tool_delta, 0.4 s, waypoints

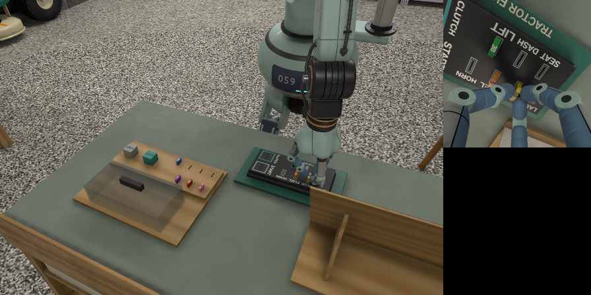R 187 551 541, 0 100 2, 90 0 -44, 8, tips 0 -12 143, 7 9 144, -8 9 143. Base. Camera 1354, -2 65 76, 100 4 0

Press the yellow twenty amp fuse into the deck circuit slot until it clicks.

R500495486498499501506t500497501i505500501m496500501 B500500500
